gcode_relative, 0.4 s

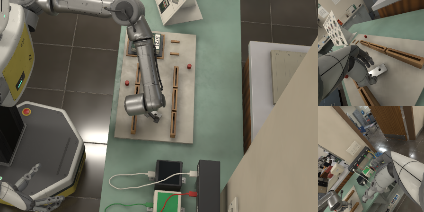R 388 -430 373, 53 76 -37, 73 -64 -26, 104, tips 9 -10 133, 25 112 135, 7 113 135, -11 113 131. L 615 57 48, 0 0 -100, -29 -96 0, 39, tips 14 -23 134, 26 -78 135, 7 -78 135, -11 -43 72. Base. Camera 719 -833 1799, -4 46 -89, 97 22 7

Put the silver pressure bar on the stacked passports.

T2 G91 G1 X-0.3 Y0.0 Z-17.4 A0.0 B0.0 C0.0 S38.9
